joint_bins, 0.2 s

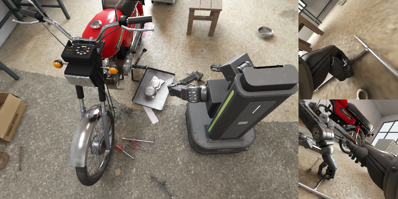R joints 49 48 -88 91 13 19 55, 493 -62 136, 16 64 -75, 49 61 62, 0, tips 54 81 67, 20 68 88, 4 71 94, -11 65 89, -27 57 77. L joints 37 24 -73 79 28 -40 27, 503 29 -2, 0 0 -100, -80 60 0, 0, tips 14 -29 91, 15 -47 92, 5 -36 63, -8 -33 56, -18 -33 50. Torso joints 38. Base. Camera -515 434 1551, 47 5 -88, -3 -100 -7

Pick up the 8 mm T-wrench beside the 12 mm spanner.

128 128 128 128 128 128 128 0 128 128 128 128 128 128 128 128 128 128 128 128 128 128 128 128 128 128 128 128 128 128 0 129 119 120 130 136 120 128 129 127 128 128 126 128 128 126 128 128 128 128
